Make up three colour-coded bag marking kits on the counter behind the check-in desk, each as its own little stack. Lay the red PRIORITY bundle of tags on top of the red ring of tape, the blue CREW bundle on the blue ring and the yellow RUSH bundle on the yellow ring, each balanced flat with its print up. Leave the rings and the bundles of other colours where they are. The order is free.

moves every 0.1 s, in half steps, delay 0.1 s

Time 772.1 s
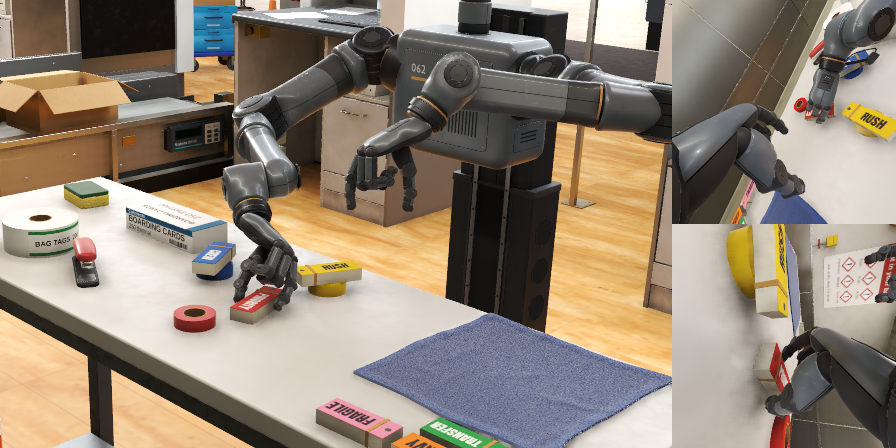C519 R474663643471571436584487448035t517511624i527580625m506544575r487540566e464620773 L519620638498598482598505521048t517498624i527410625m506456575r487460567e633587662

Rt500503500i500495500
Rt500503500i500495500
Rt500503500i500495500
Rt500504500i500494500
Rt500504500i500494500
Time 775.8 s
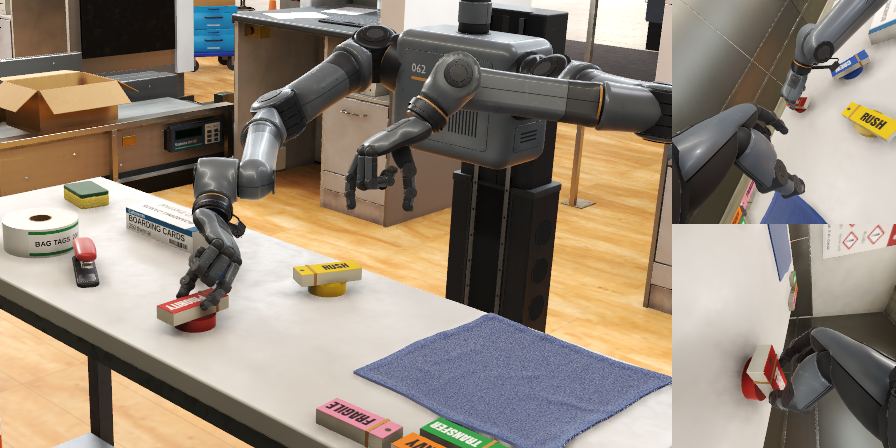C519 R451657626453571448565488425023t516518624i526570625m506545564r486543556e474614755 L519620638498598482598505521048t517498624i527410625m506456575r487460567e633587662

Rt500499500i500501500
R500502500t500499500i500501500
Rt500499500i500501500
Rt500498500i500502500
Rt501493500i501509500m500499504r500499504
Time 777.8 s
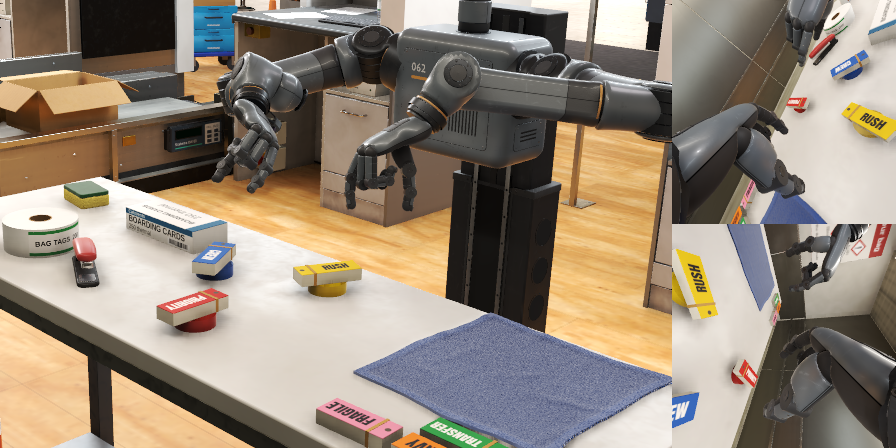C519 R463621667452571449563488423048t516502624i527590625m506544575r487540567e453610794 L519620638498598482598505521048t517498624i527410625m506456575r487460567e633586662

hold
hold
hold
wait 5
R501500502
hold
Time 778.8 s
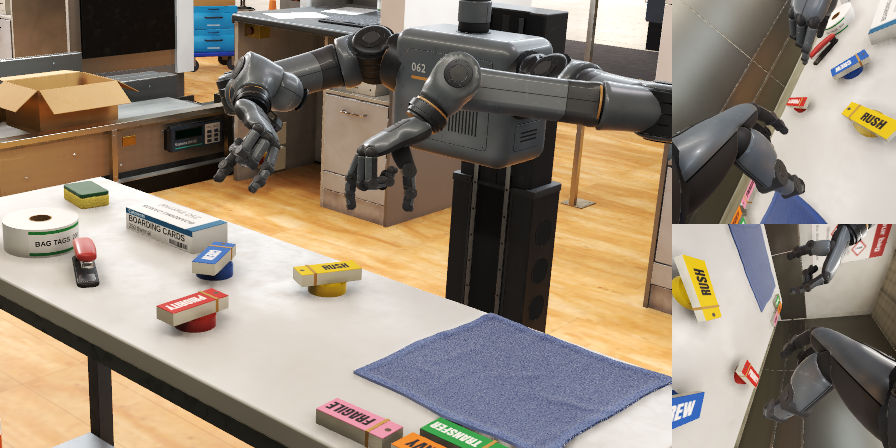C519 R463621668452572450563488423048t516502624i527590625m506544575r487540567e453610794 L519620638498598482598505521048t517498624i527410625m506456575r487460567e633586662

R500500500
hold
hold
hold
hold
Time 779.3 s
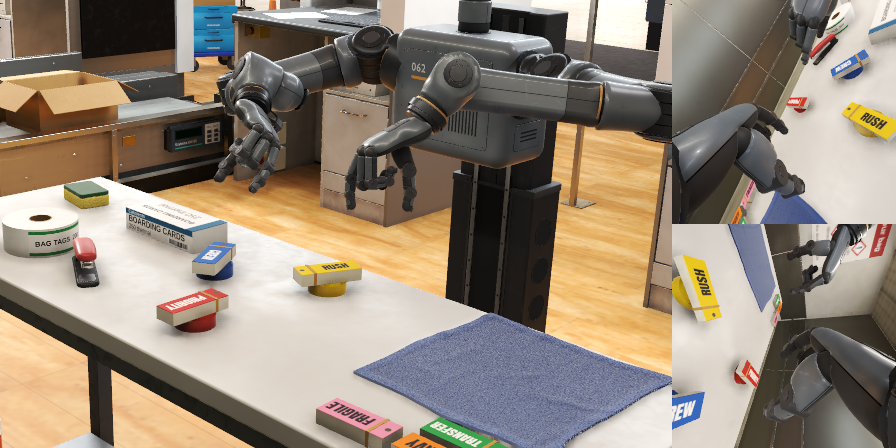C519 R463621668452572450563488423048t516502624i527590625m506544575r487540567e453610794 L519620638498598482598505521048t517498624i527410625m506456575r487460567e633586662

done
